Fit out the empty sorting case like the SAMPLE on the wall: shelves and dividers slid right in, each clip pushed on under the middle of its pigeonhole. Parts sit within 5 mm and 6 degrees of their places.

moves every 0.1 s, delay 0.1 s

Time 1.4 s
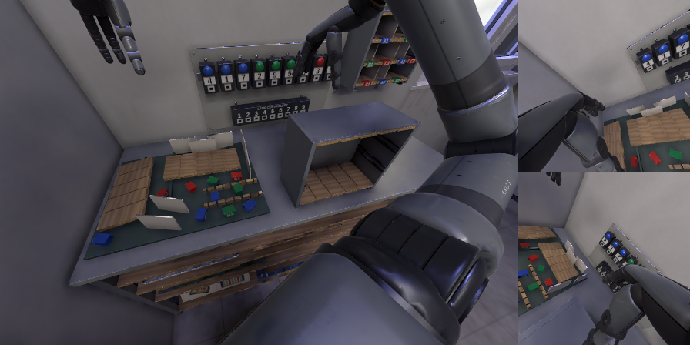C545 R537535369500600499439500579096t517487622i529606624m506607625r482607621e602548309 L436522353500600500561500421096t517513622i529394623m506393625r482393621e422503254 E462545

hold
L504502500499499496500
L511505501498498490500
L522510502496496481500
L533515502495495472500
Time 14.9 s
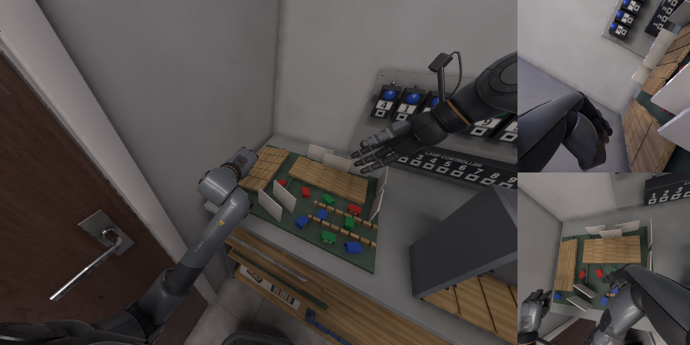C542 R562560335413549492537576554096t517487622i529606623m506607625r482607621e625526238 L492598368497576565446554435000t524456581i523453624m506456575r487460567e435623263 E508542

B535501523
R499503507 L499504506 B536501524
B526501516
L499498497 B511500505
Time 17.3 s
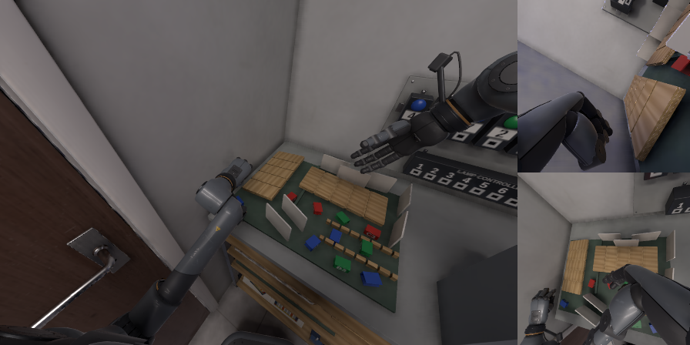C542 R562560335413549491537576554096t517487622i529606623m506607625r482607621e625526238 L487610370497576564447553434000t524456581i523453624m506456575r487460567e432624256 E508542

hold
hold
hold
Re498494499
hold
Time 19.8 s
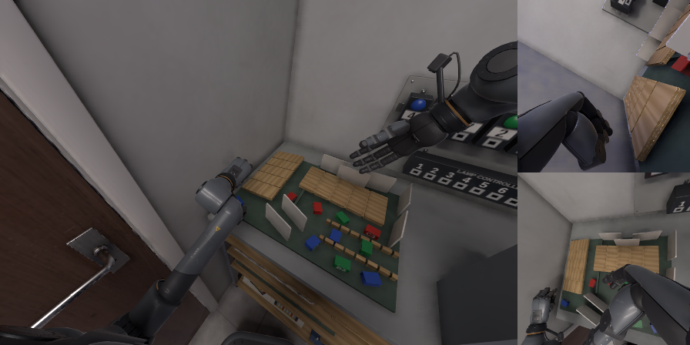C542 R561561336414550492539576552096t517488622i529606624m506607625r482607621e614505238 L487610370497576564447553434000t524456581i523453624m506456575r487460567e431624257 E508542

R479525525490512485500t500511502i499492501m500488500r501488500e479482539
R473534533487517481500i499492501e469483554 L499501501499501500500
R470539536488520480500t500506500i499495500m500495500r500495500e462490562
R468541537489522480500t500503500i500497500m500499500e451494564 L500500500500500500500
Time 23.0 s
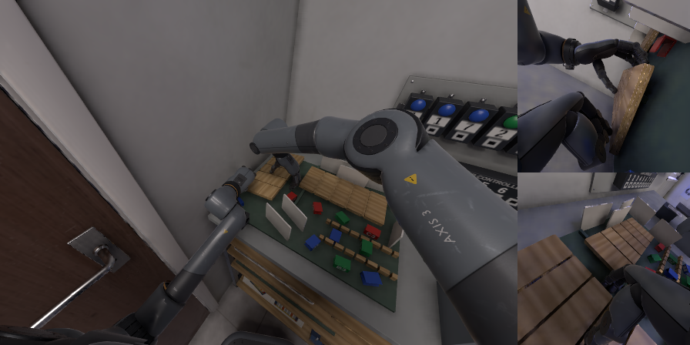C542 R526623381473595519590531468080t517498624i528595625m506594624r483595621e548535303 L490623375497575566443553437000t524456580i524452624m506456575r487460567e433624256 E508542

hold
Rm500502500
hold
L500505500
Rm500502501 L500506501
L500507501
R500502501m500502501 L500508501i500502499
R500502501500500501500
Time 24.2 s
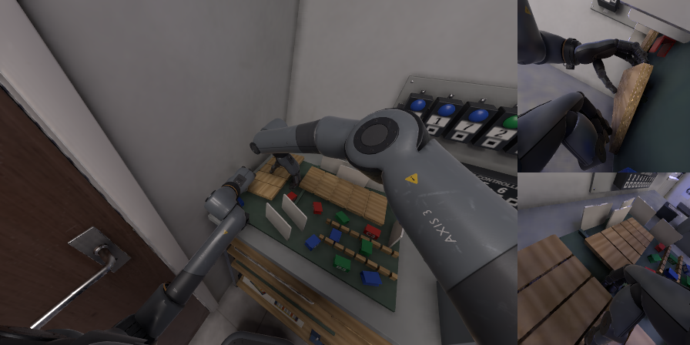C542 R526623382473594519589532468080t517498624i528595625m506595625r483595621e548535303 L489624375497574567443554438000t524456580i524452624m506456575r487460567e433624256 E508542

R495503505 Li500504498
R490503509 L501509502i500503499
R487503511 Li500504498
R488503510t500503500i500498500m500498500r500498500 Li500505498
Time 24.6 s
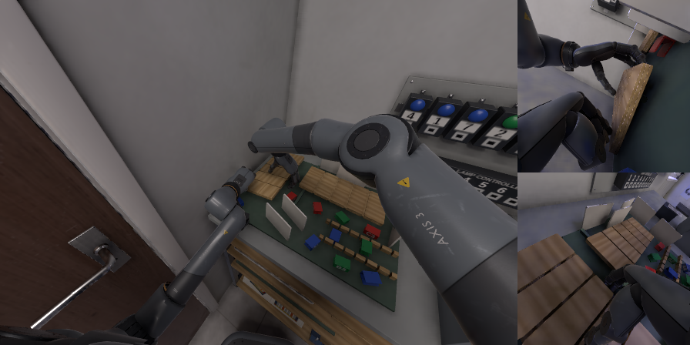C542 R524623383473595518589531468081t517498624i528595625m506597624r483595621e545538304 L489624376497574567443554438000t524456580i524452624m506456575r487460567e434625256 E508542

R493502506501500502500t500504500i500496500m500499500r500496500
R497501503502500504500t500514501i499489502m500496500 Li499506498
R501498502502500506500t501524500i499483502m500493500r500497500 Li500504498
R502495501502501508500t501526499i499481502m500492500 L500509501i500505498
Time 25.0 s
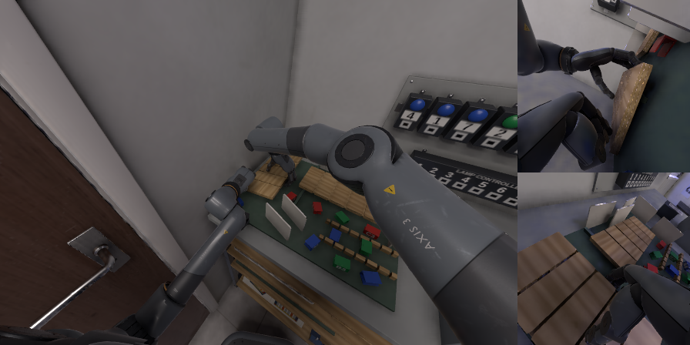C542 R521623385472594519589533468078t517503624i528598624m506596624r483592621e543541304 L489623376497574567443554438000t524456580i523453624m506456575r487460567e434624256 E508542

R503493501502501510500t501524497i498480501m500493500 Li500503498
R503491500503501512500t501511498i499487500m500497500 L499508501
R503489500503502513500t499482500i500496499m500496500r501494500e526479496
R504489500503502514500t499480501i500496498m500494500r501491500e526481495 L499508501
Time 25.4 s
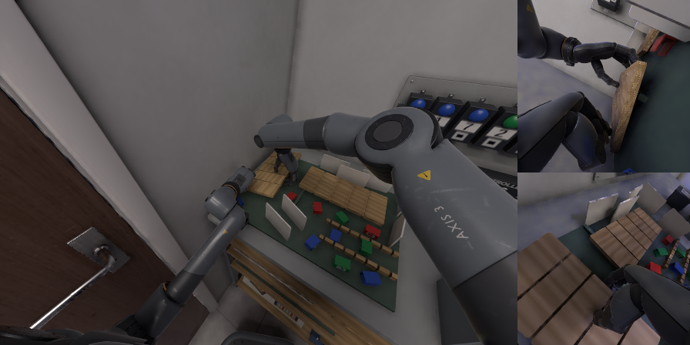C542 R523620384460589523583546468038t518532622i527584626m506588624r483591621e553534303 L489623376497574567443554438000t524457581i523453624m506456575r487460567e433624256 E508542

R505490501504502515500i500497499 L499508502
R506491500505502516500t500497500i500499500m500498500r500499500 L498508502
R507492500504502516500t500500501i500499500r500496500
R507493500504503516500t500507500i500495500m500499500r501494500 L498508502
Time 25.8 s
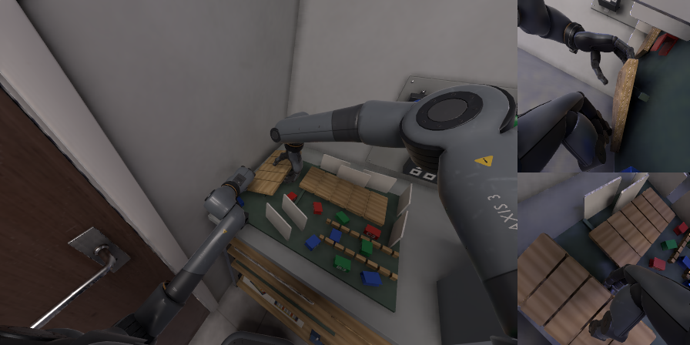C542 R524616384442576530569565469053t517513623i527583624m506582624r484583621e566527301 L489623376497574567443554438000t524457581i523453624m506456575r487460567e433624256 E508542

R506494500505503515500t501518498i499489500m500495500r500498500 Li500503499
R505494500505503515500t501522496i499488499m500494499r500497499 L498508502
R503495500505503514500t502525493i499485498m500493499r500495499 L497508502
R503497500504502512500t502519493i499486497m500494498e519501493 Li500502499
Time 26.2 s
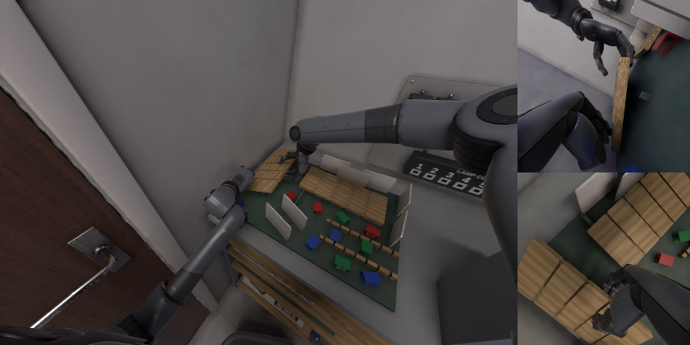C542 R526612384428558538550582471034t518528622i526576625m506579624r484580621e579526297 L489623376497574567443554438000t524457581i523453624m506456575r487460567e433624256 E508542

R502498501503501508500t499485503i500501501m500497501r500496500
Rt498478506i501506502
Rt498477506i501507502 L500508501i500501500
Rt499491501
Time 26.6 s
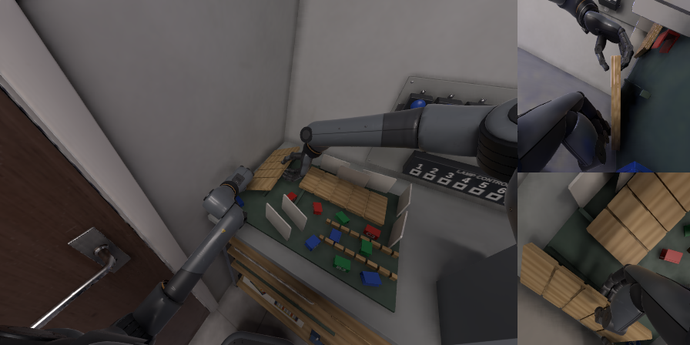C542 R527611384422547542539588474030t518528622i526574625m506574624r485575620e585526295 L488624376497574567443554438000t524457581i524453624m506456575r487460567e432624256 E508542

R499502501t500502500i500498500r500500501
R496505503499500499500t500503500i500496499m500496500r500495500 Li500503499
R493508504t500503500i499494499m500499500r500499500
R491509505t500503500r500499500
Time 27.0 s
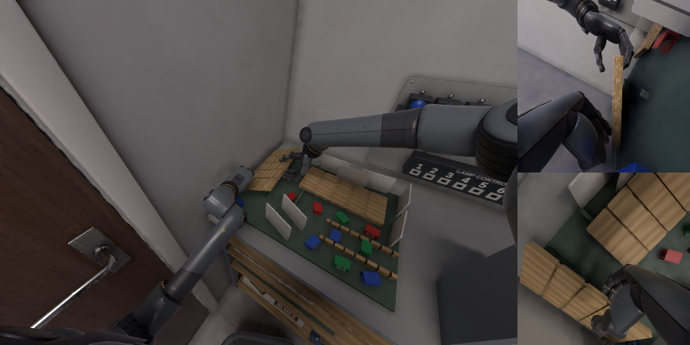C542 R526612384422547541540588474036t517522623i526574625m506575625r485575621e584527296 L488624376497574567443554438000t524456581i524452624m506456575r487460567e432624256 E508542

R492509505499500500500t501512498i499492499m500498499r500498500
R493508504t502522494i499487497m500494498r500497499
R494507503t503531488i498481494m500491497r500495499 Li500504499
R496504502r500495499
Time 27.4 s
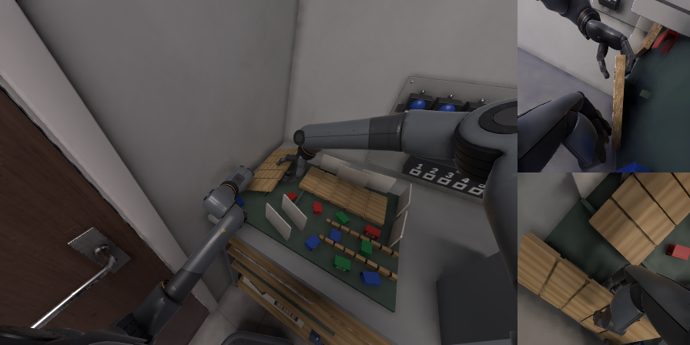C542 R523615386422548541540588473021t518533622i525568624m506571624r485573621e581530298 L488624376497574567443554438000t524456581i524452624m506456575r487460567e432624256 E508542

Rt502515494i499485496m500493499
Rt502513495i499483495r500497500
Rt502516493i498482494m500493498r500497500
R498501501t503520491i498480493m500491498 Li500504498
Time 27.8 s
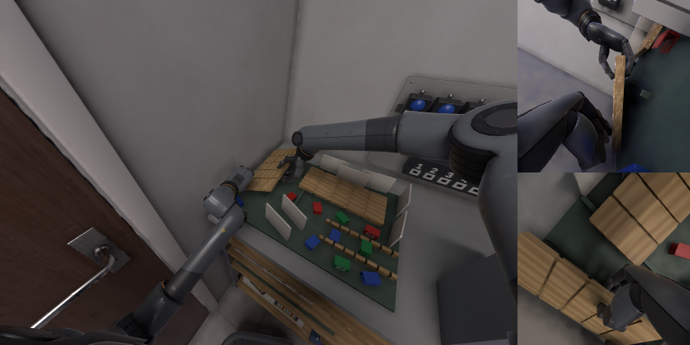C542 R522616386423548541540587473008t518541619i525564624m506566623r485568620e580530298 L488624377497574567443554438000t524456581i524453624m506456575r487460567e432624256 E508542

Rr500497500
Rt503521490i498480493 Li500506498
Rr500497499 Li500504498
Li500505498
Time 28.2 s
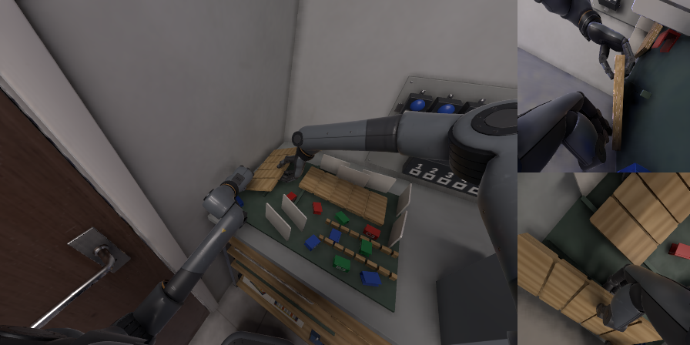C542 R522616386423548541540587473007t518541620i525563624m506565624r486567621e580530298 L488624377497574567443554438000t524456580i523453624m506456575r487460567e432624256 E508542

L500507500
L499503500i500502499
L499497501i500503499
R499498500501500502500 L499484501
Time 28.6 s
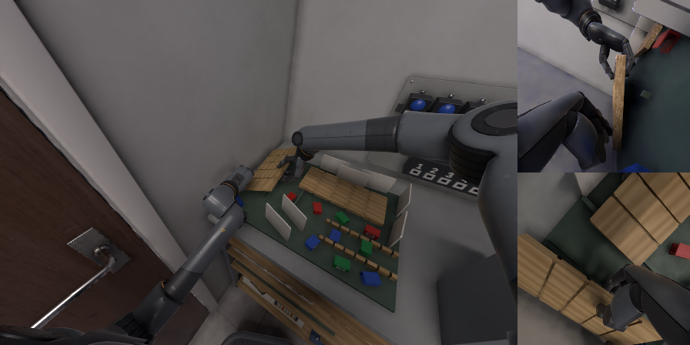C542 R522616386423548541540587473007t518540620i525563624m506565624r486567620e580530298 L488623376497575566443553437000t524456580i523453623m506456575r487460567e432624256 E508542

R502495498503500504500t504523489i498479493m500491497 L499471501i500502499
R506491496505500507500 L501463499
R507489495506500509500 L502460498
R507490496506500508500t503525488i498479492r500498500 L502468499i500499501
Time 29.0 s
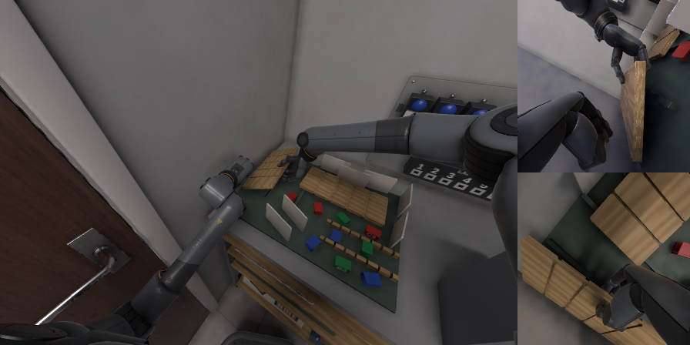C542 R523614385419540543534591477007t518539621i525563625m506563623r486565620e584530296 L488611376497575566443553437000t524456580i523456622m506456575r487460567e430622261 E508542

R505493497504500506500 L501480500
R501496499502500503500 L500490500
L499496500i500499500
hold
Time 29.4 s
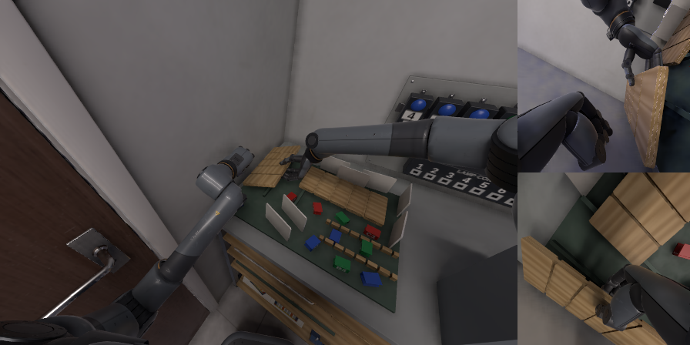C542 R525611384417533545527595482007t518539621i525563625m506563624r486564620e590530293 L488603376497575566443552437000t524456581i523453624m506456575r487460567e430621266 E508542

hold
L497504490503496500500i500501500
R500500499501500501500 L494506479505490500500
L491503464506485505500i500501500e516513460
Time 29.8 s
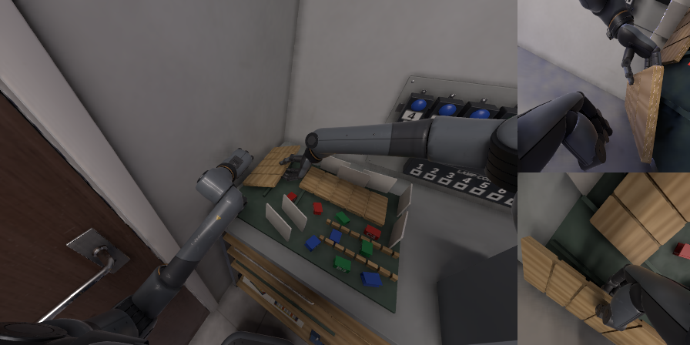C542 R525612384417533545527594482007t518539621i525563625m506563624r486564620e590530293 L487604373494574567446554436000t524456580i523453624m506456575r487460567e431622263 E508542

R501497498 L487498453506481512500i500499500e510509461
R503489496501500501500 L485488452503482520500
R504479492501499502500 L484480455499486525500
R507465487501498503500e516481483 L481474458495494525500
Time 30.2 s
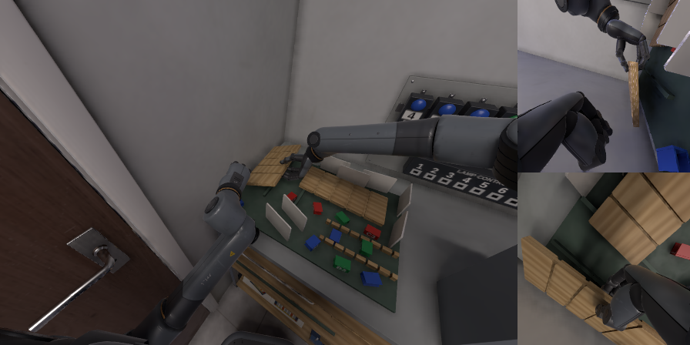C542 R525608383416531545526595483007t518539621i525563625m506563624r486564620e591529292 L480601355462564566452547426000t524457581i523453624m506456575r487460567e435626249 E508542

R510452482501498504500e520476476 L479472462491501522500
R510444479502497505500e523478472 L481475470491505515500
R508443478502496505500 L486483481493507507500
R505442480503495504500 L493491491496505503500
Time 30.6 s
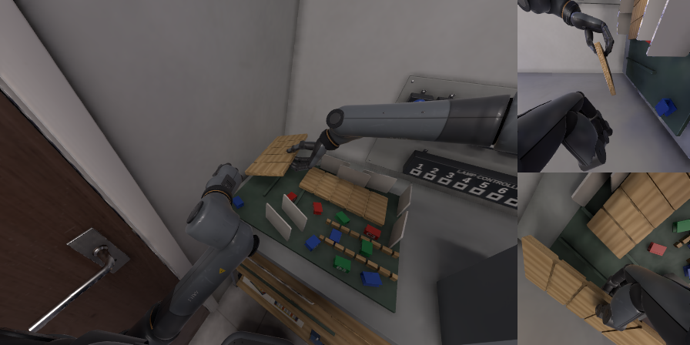C542 R530585374413525542520597485007t518539621i525563625m506563624r486564620e602518280 L471590340448559562438524425000t524457581i523453624m506456575r487460567e433625250 E508542

R503443482503495503500 L498497497498502501500
R500443482504495503500e510486477
R498442482505494502500e507485478
R496442481505494501500
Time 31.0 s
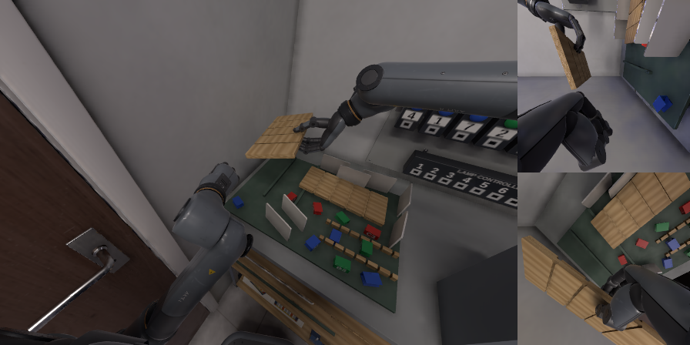C542 R530560366409520536518598492007t518539621i525563625m506563624r486564620e606512269 L470589339448559562437522426000t524457581i523453624m506456575r487460567e433625250 E508542

R497445482506495501500
R497458486505496501500 L500500500
R498471491504498500500
R499486496502499500500
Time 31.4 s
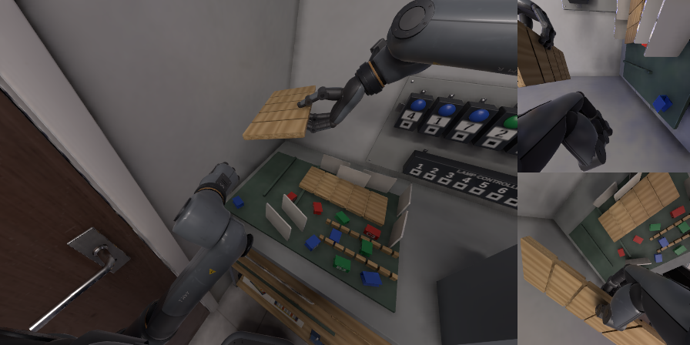C542 R529542361407518533518598498007t518539621i525563625m506563624r486564620e608509264 L470589339448559562437522426000t524457581i523453624m506456575r487460567e433625250 E508542

hold
hold
hold
B500500499
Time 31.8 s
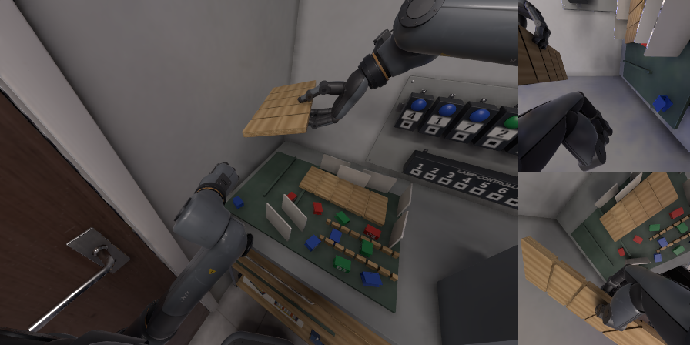C542 R529540360407518532518598499007t518539621i525563625m506563624r486564620e608508262 L470589339448559562437522426000t524457581i523453624m506456575r487460567e433625250 E508542

R500499499 B500500494
B500500485
B500500472
R503499499 B499500461
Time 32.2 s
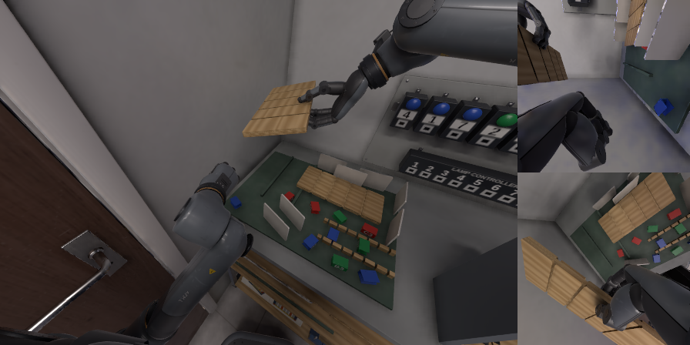C542 R529540360407518532519598499007t518539621i525563625m506563624r486564620e608509263 L470589339448559562437522426000t524457581i523453624m506456575r487460567e433625249 E508542

L502499499 B499500452
B499500445
B499500438
R500499499 L500500500 B499500431
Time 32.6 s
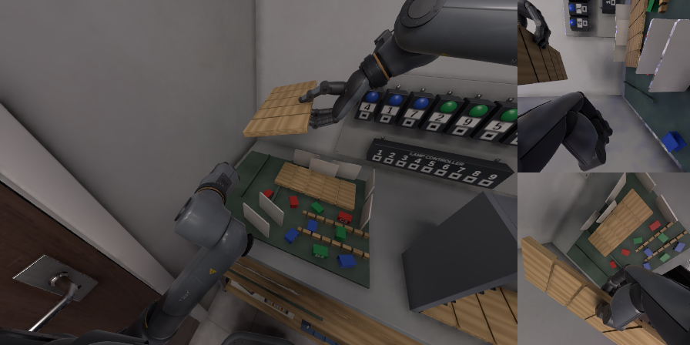C542 R529540360407518532518598499007t518539621i525563625m506563624r486564620e607509265 L470589339448559562437522426000t524457581i523453624m506456575r487460567e432625249 E508542

B499500426
B498500422
B498500420
B498500420
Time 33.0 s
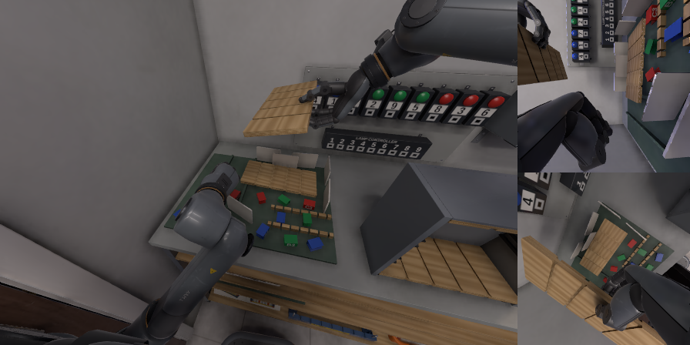C542 R529540360407518532518598499007t518539621i525563625m506563624r486564620e607509265 L471589339448559562437522426000t524457581i523453624m506456575r487460567e432625248 E508542

R500499499 B499500422
B499500425
B499500429
B498500436
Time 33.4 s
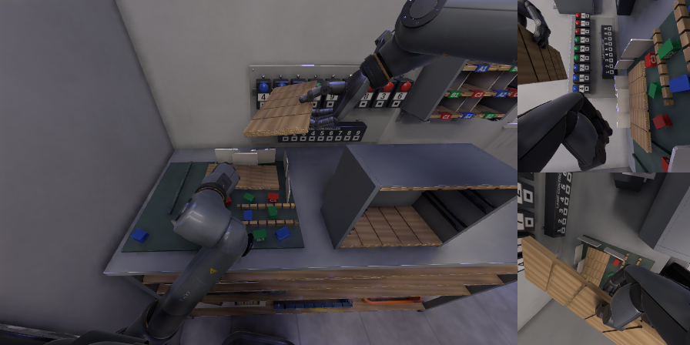C542 R529540360407518532518598499007t518539621i525563625m506563624r486564620e608509265 L471589339448559562437522426000t524457581i523453624m506456575r487460567e432625249 E508542

R499498499 B498500443
B499500451
B500500461
B500500472
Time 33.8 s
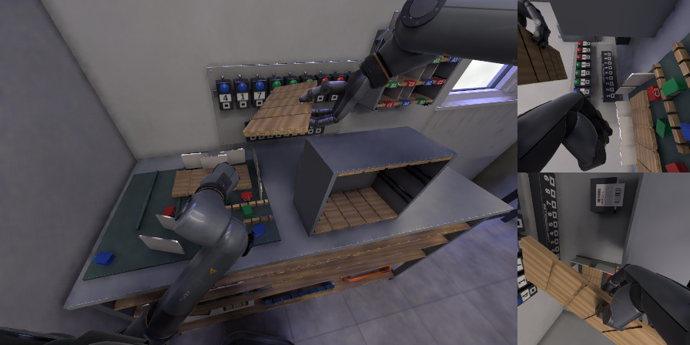C542 R529540360407517532518598500007t518539621i525563625m506563624r486564620e609509262 L471589339448559562437522426000t524457581i523453624m506456575r487460567e433625251 E508542

R498500501 B499500482
L498500499 B499500492
B497500493
R498499499 B493500483
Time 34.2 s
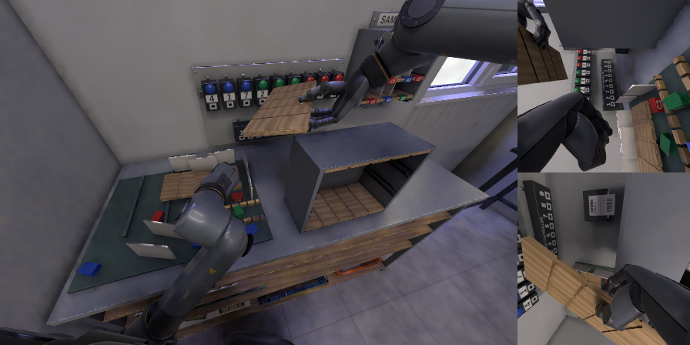C542 R529540360407518532518598499007t518539621i525563625m506563624r486564620e608509262 L470589339448559562437522426000t524457581i523453624m506456575r487460567e433625250 E508542

R500499499 B488500468
B483501454
R504497496 B477501443
L502498498 B474501435
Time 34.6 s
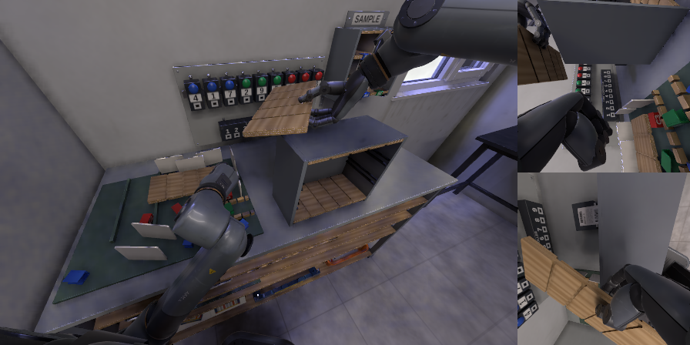C542 R529541360407518532518598499007t518539621i525563625m506563624r486564620e608509265 L470589339448560562437522426000t524457581i523453624m506456575r487460567e432625249 E508542

B472502429
B470502423
B469502423
R501499498t502526487i498479491r500500501 B471502427
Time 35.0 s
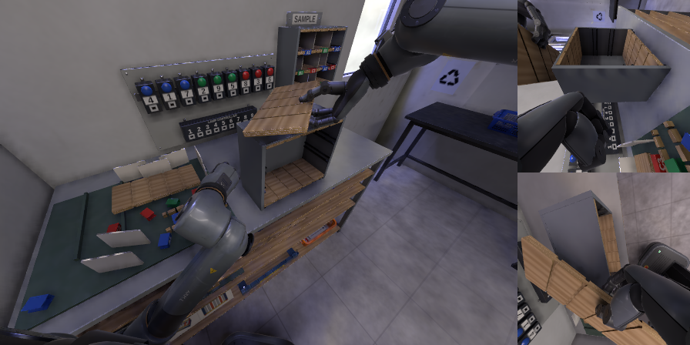C542 R529540360407518532518598499007t518539621i525563625m506563624r486564620e608509266 L471589339448559562437522426000t524457581i523453624m506456575r487460567e432625250 E508542

L500500499 B472502430
B475502436
Rr500497500 B478502445
R498499500 L498500500 B482501458
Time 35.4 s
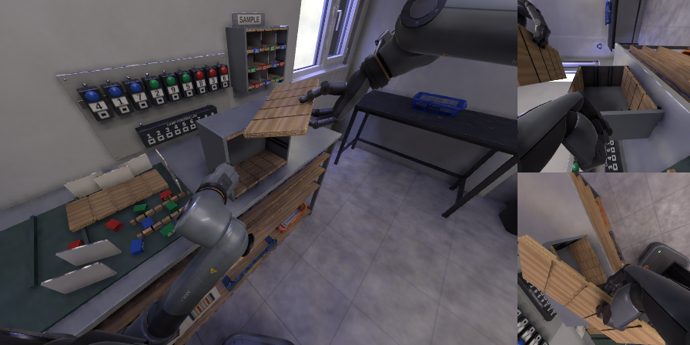C542 R529540360407517532518598500007t517539621i525562624m506563624r486564621e609509262 L471589340448559562437522426000t524457581i523453624m506456575r487460567e433625251 E508542

B487501471
R497499501 B493501484
R497500503r500496499 L498501501
hold
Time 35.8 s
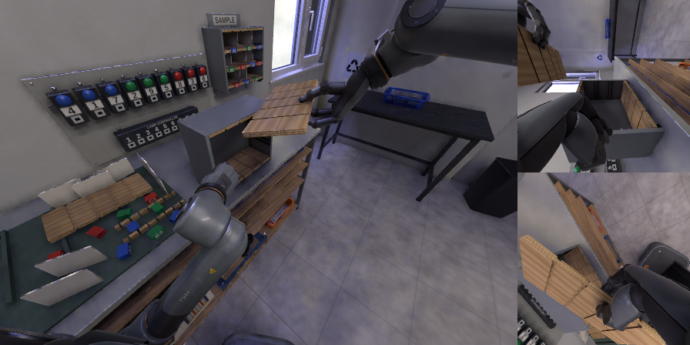C542 R529540360407517532518598500007t518539621i525562624m506563624r486564621e609509263 L470589340448559562437522426000t524457581i523453624m506456575r487460567e433625251 E508542

hold
R500499499
hold
hold
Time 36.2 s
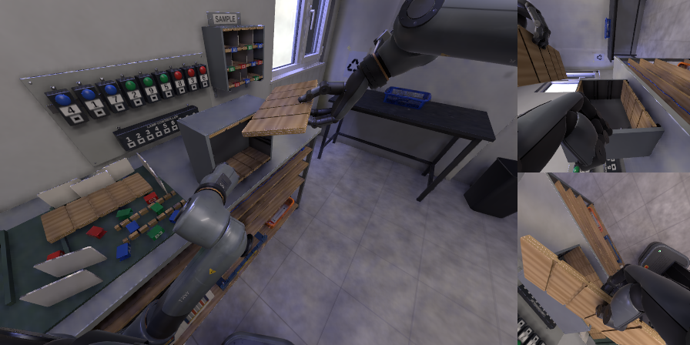C542 R529540360407518532518598499007t518539621i525562624m506563624r486563621e609509262 L470589339448559562437522426000t524457581i523453624m506456575r487460567e433625250 E508542

hold
hold
Rt504527486 B500500500 E506499
E527494
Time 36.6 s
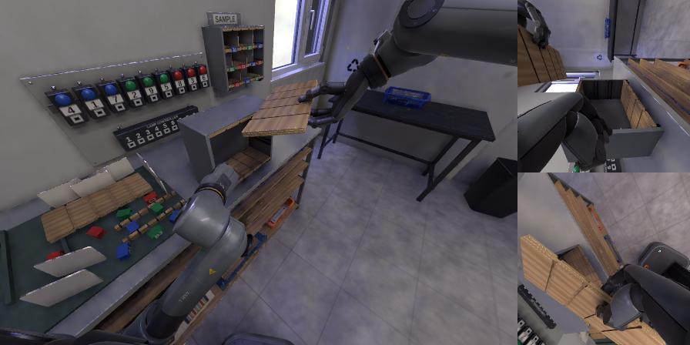C542 R529540360407518532518598499007t518539621i525562624m506563624r486563621e609509262 L470589339448559562437522426000t524457581i523453624m506456575r487460567e433625250 E508542

E558486
E589478
E608473
E609473
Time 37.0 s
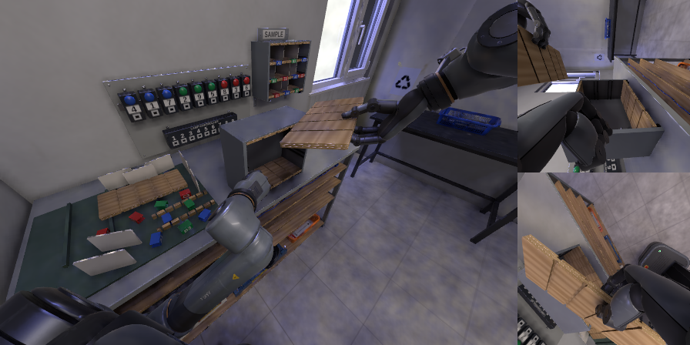C538 R569542343422518560517598494007t518539621i525562624m506563624r486563621e613510225 L507591342471559575417522450000t524457581i523453624m506456575r487460567e443627270 E526537

E589478
E556486
hold
hold
